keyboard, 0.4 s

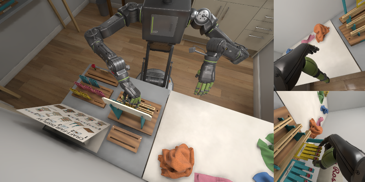R -58 633 247, -25 77 -59, 92 0 -38, 33, tips 15 14 124, 15 78 125, 6 45 63, -11 43 55, -22 41 51. L 325 641 375, 0 100 0, 21 0 98, 96, tips 15 12 123, 21 -106 124, 4 -106 125, -13 -107 122, -28 -104 102. Base. Camera 876, -3 88 47, 100 3 0

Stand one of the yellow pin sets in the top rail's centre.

R> f4 thumb -1 -16 2 index -1 16 2
